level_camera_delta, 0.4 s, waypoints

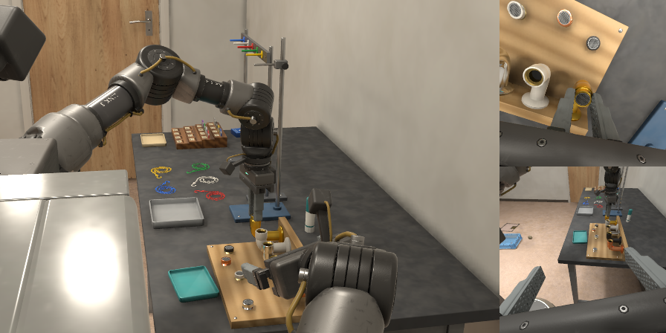R 61 432 839, -29 34 89, 91 -20 37, 110. L 27 644 1476, 0 100 0, -36 0 93, 23. Camera 758, 1 33 94, 100 -2 0

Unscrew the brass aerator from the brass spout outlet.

R500500500 L500499500500440500490
